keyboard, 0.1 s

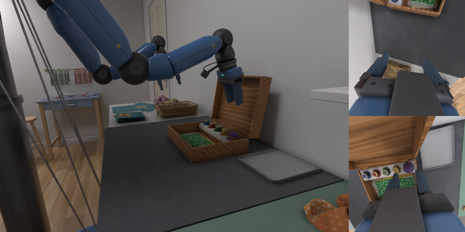R 225 127 734, 26 96 8, 30 0 -95, 45. L -25 88 1074, 23 97 7, -93 24 -29, 94. Base. Camera 332, -1 24 97, 100 4 0

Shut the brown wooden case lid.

R> r4 w2
